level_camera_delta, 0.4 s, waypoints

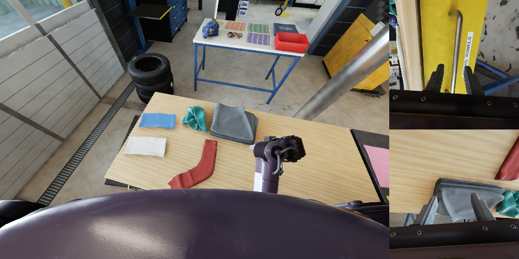R 311 581 263, 0 91 42, -100 0 0, 60. L -305 840 47, 23 50 84, -13 87 -48, 36. Base. Head 0 58. Camera 1574, 0 85 53, 100 0 0

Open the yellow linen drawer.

R500500500 L510526540499500500500 B500500500
